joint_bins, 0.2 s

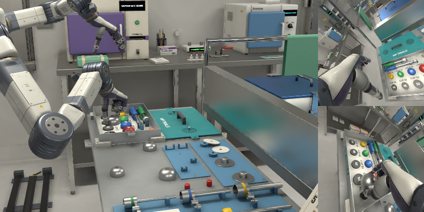R joints 19 47 -29 129 45 -76 15, 446 -174 73, 0 0 -100, 82 57 0, 33, tips 15 13 125, 15 77 125, 6 45 63, -10 43 56, -22 42 51. L joints 98 27 -80 112 65 -96 82, 520 32 293, 0 0 -100, -100 0 0, 96, tips 15 12 123, 21 -106 124, 4 -106 125, -13 -107 122, -28 -104 102. Torso joints 731. Base. Camera -30 -1433 526, 45 85 -29, 88 -47 -1

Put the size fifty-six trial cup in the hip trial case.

121 120 119 124 111 135 129 47 128 128 128 128 128 128 128 128 128 128 128 128 128 128 128 128 128 128 128 128 128 128 255 128 128 128 128 128 128 128 128 128 128 128 128 128 128 128 128 128 128 128
